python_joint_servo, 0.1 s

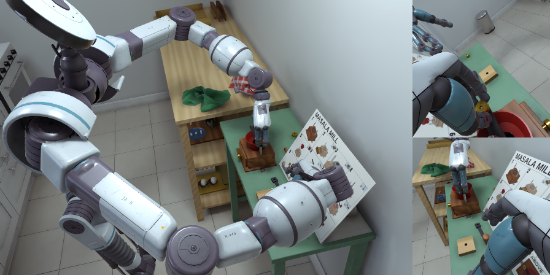R joints 79 37 -74 75 120 -74 -31, 676 -87 193, -54 19 -82, 34 94 0, 119, tips 21 -14 152, 30 130 154, 6 130 154. L joints 99 58 -108 101 117 -46 -60, 615 217 150, 0 1 -100, -6 100 1, 17, tips 22 -38 153, 34 -76 155, 8 -76 153. Torso joints 543. Base. Camera 516 -917 1111, -8 77 -63, 99 2 -11
right.servo_j([1.371, 0.653, -1.285, 1.316, 2.087, -1.287, -0.547])
right.gripper.move(0.119)
right.move_thumb(0.021, -0.014, 0.152)
right.move_index(0.030, 0.130, 0.154)
right.move_middle(0.006, 0.130, 0.154)
left.servo_j([1.726, 1.006, -1.877, 1.763, 2.041, -0.803, -1.045])
left.gripper.move(0.017)
left.move_thumb(0.022, -0.038, 0.153)
left.move_index(0.034, -0.076, 0.155)
left.move_middle(0.008, -0.076, 0.153)
torso.move(0.543)
base.move(0.000, 0.000, 0.000)

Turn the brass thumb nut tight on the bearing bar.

right.servo_j([1.375, 0.655, -1.283, 1.318, 2.087, -1.289, -0.546])
right.move_middle(0.006, 0.130, 0.155)
left.servo_j([1.695, 0.911, -1.816, 1.630, 2.167, -1.099, -1.473])
left.gripper.move(0.002)
left.move_thumb(0.022, -0.052, 0.150)
left.move_index(0.033, -0.069, 0.153)
left.move_middle(0.008, -0.072, 0.152)
torso.move(0.542)
